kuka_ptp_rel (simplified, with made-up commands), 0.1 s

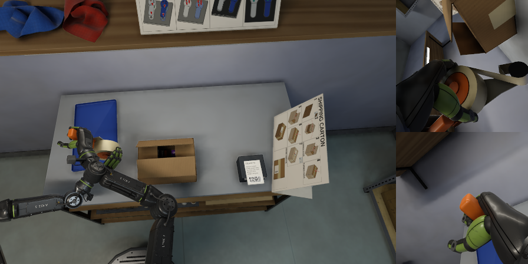R joints 78 10 -57 85 18 -49 118, 643 117 321, 41 88 -25, 91 -36 22, 18, tips 16 2 124, 20 34 74, 5 38 66, -9 33 64, -17 25 74. L joints 107 28 -120 109 -23 -47 42, 602 -4 195, 100 0 0, 0 100 -7, 96, tips 16 6 124, 21 -110 120, 5 -111 123, -12 -108 121, -28 -106 101. Torso joints 347. Base. Camera 168 -369 1237, 44 -3 -90, -6 -100 1

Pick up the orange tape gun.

R: GRIP(13.0)
R: SET_thumb({thumb_x -5.9, thumb_y 13.1, thumb_z 0.0})
R: SET_index({index_x -0.3, index_y 1.7, index_z -3.9})
R: SET_middle({middle_x 0.0, middle_y 1.4, middle_z -1.1})
R: SET_ring({ring_x 0.7, ring_y 1.0, ring_z -1.7})
L: GRIP(86.9)
